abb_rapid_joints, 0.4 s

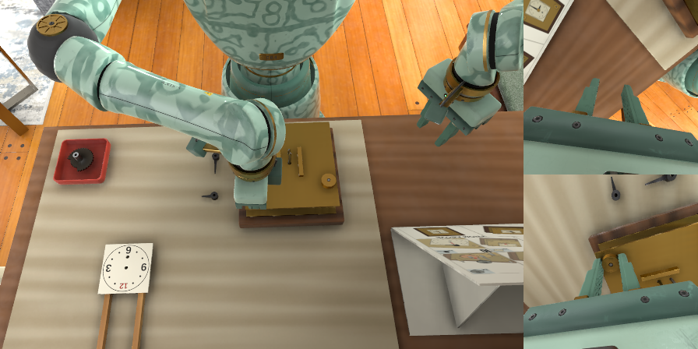R joints 109 15 -94 84 -120 106 128, 559 -41 96, 0 -1 -100, -100 6 0, 25. L joints 128 63 -110 122 -113 102 -35, 458 281 132, 1 -1 -100, -86 -51 0, 36. Torso joints 189. Base. Camera 818 -17 706, -44 -2 -90, 2 100 -3
T_ROB_R: MoveAbsJ [108.6,15.2,-94.3,83.6,-120.5,105.8,128.3], vmax, fine, tool0;
T_ROB_R: g_MoveTo 25.3;
T_ROB_L: MoveAbsJ [128.2,62.9,-109.7,121.7,-113.1,102.1,-34.7], vmax, fine, tool0;
T_ROB_L: g_MoveTo 36.2;
Set_torso [189.0];
Set_base [0.0,0.0,0.0];

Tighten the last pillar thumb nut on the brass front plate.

T_ROB_R: MoveAbsJ [108.7,15.3,-94.4,83.8,-120.3,105.7,128.5], vmax, fine, tool0;
T_ROB_R: g_MoveTo 0.0;
Set_base [0.1,0.1,0.0];
